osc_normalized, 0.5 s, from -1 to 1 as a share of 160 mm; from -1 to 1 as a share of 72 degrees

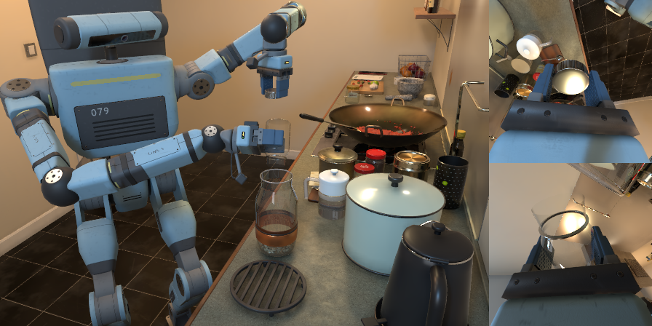R 622 320 294, 55 84 -1, -69 44 -58, 63. L 448 399 380, 0 0 -100, -96 -26 0, 52. Camera 1445 -132 640, -84 36 -40, 41 91 -3

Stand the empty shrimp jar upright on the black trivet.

[0.121, -0.086, 0.116, -0.189, -0.219, -0.007, -0.13, 0.000, 0.000, 0.000, 0.000, 0.000, 0.000, 0.11]
